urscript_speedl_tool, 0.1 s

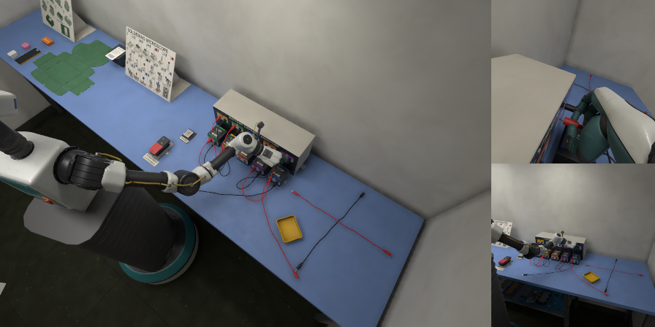R 143 1084 618, 45 88 15, 75 -28 -59, 1, tips 18 35 107, 19 55 109, 6 45 62, -10 43 56, -22 42 51. Base. Camera 1207, -2 87 49, 100 3 0

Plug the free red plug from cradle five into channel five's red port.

speedl(in_tool([0.020, -0.004, 0.007, 0.00, 0.00, 0.00]), a=5)
rq_move(255)
set_thumb([0.000, 0.000, 0.000])
set_index([0.000, 0.000, 0.000])
set_middle([0.000, 0.000, 0.000])
set_ring([0.000, 0.000, 0.000])
set_little([0.000, 0.000, 0.000])
set_base([0.000, 0.000, 0.00])
